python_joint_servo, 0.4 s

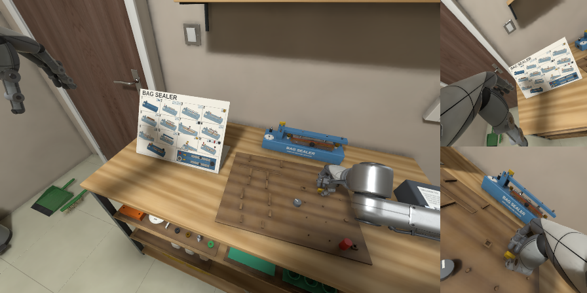R joints 34 80 -61 132 24 -66 88, 549 -354 33, 4 0 -100, 98 -19 4, 21, tips 15 32 135, 26 69 135, 7 70 136, -11 43 71. L joints 47 112 -12 130 102 -76 48, 473 399 414, 0 0 -100, -100 0 0, 104, tips 9 10 133, 25 -112 135, 6 -113 135, -11 -113 131. Torso joints 659. Base. Camera 138 5 567, 76 5 -65, 6 -100 0
right.servo_j([0.600, 1.401, -1.072, 2.304, 0.426, -1.150, 1.544])
right.gripper.move(0.021)
right.move_thumb(0.015, 0.032, 0.135)
right.move_index(0.026, 0.069, 0.135)
right.move_middle(0.007, 0.070, 0.136)
right.move_ring(-0.011, 0.043, 0.071)
left.servo_j([0.827, 1.953, -0.214, 2.274, 1.786, -1.328, 0.839])
left.gripper.move(0.104)
left.move_thumb(0.009, 0.010, 0.133)
left.move_index(0.025, -0.112, 0.135)
left.move_middle(0.006, -0.113, 0.135)
left.move_ring(-0.011, -0.113, 0.131)
torso.move(0.659)
base.move(0.000, 0.000, 0.000)

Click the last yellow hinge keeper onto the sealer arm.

right.servo_j([0.593, 1.395, -1.074, 2.298, 0.413, -1.148, 1.546])
right.gripper.move(0.015)
right.move_thumb(0.016, 0.037, 0.135)
right.move_index(0.026, 0.066, 0.135)
right.move_middle(0.007, 0.066, 0.135)
